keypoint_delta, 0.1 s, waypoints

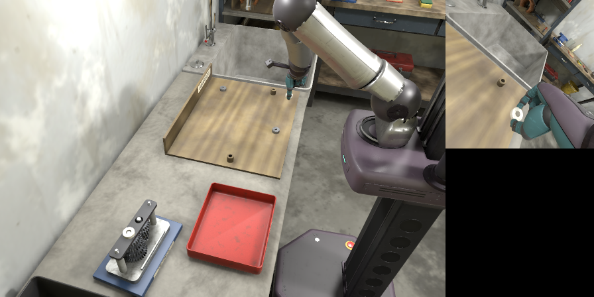R 271 768 1146, 0 100 0, 20 0 98, 12, tips 15 28 124, 15 66 125, 7 45 63, -11 43 55, -22 42 51. Base. Camera 1697, 1 68 73, 100 -1 0

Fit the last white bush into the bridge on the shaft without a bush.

R479468472502500513497500489t501512497i501489497m500500500r500500500l500500500 B500500500
